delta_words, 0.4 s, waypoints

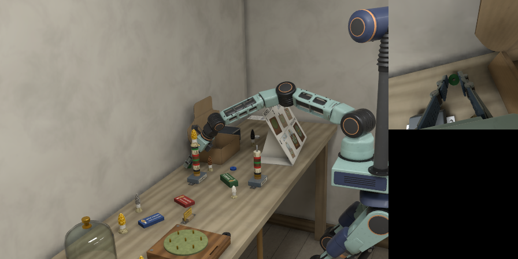R -87 850 2065, -52 81 28, 48 0 88, 30. Base. Camera 891, -2 31 95, 100 7 0

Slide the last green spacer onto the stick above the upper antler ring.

R right 95 up 110 near 46 cw 6 close 12
